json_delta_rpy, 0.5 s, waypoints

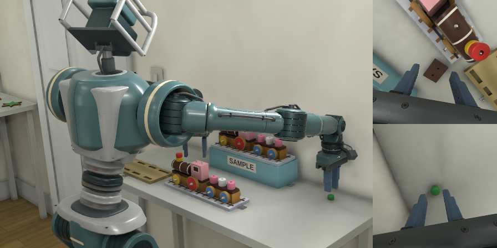R 551 -427 47, -1 0 -100, -100 10 1, 31. L 435 56 98, 0 0 -100, -50 87 0, 58. Base. Camera -914 -1175 762, 70 66 -29, 67 -74 -6

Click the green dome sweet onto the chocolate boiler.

{"right": {"position": {"x": 0.2, "y": 0.0, "z": 0.2}}, "left": {"position": {"x": 18.3, "y": 19.7, "z": -26.5}, "rotation": {"roll": -0.3, "pitch": 0.0, "yaw": -20.0}}, "base": {"forward": -0.1, "left": 0.0, "turn_left": 0.0}}
